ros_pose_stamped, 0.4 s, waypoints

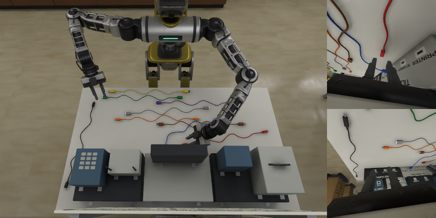R 356 -367 981, 55 20 -81, -34 94 0, 33. L 559 106 857, 9 -57 -82, 99 15 0, 28. Base. Camera 861 -16 1864, -44 -2 -90, -2 100 -1
right_pose: {position: {x: 0.3563, y: -0.3668, z: 0.9807}, orientation: {x: -0.164, y: 0.937, z: 0.054, w: 0.305}}
right_gripper: {position: 0.0329}
left_pose: {position: {x: 0.5593, y: 0.1062, z: 0.8573}, orientation: {x: 0.621, y: 0.723, z: -0.196, w: 0.231}}
left_gripper: {position: 0.0281}
base: {forward: 0.0000, left: 0.0000, turn_left: 0.000}

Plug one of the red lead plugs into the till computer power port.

right_pose: {position: {x: 0.3566, y: -0.3669, z: 0.9805}, orientation: {x: -0.164, y: 0.937, z: 0.053, w: 0.304}}
left_pose: {position: {x: 0.5610, y: 0.0950, z: 0.8182}, orientation: {x: 0.603, y: 0.740, z: -0.189, w: 0.232}}
